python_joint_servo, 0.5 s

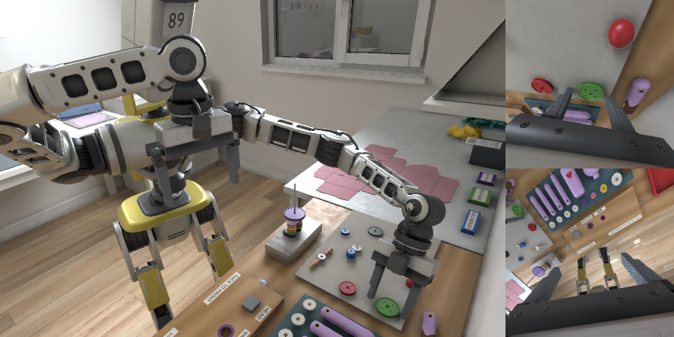R joints 129 17 -98 84 -53 98 -113, 402 -36 1106, 0 0 -100, 0 -100 0, 110. L joints 74 38 -75 51 -78 77 -71, 590 261 808, 8 -43 -90, 98 18 0, 61. Torso joints 327. Base. Camera 847 -198 1369, -77 45 -45, 53 85 -6
right.servo_j([2.255, 0.299, -1.705, 1.467, -0.929, 1.714, -1.971])
right.gripper.move(0.110)
left.servo_j([1.296, 0.664, -1.308, 0.891, -1.367, 1.346, -1.245])
left.gripper.move(0.061)
torso.move(0.327)
base.move(0.000, 0.000, 0.000)

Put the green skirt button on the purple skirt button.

left.servo_j([1.289, 0.659, -1.308, 0.882, -1.367, 1.340, -1.254])
left.gripper.move(0.021)
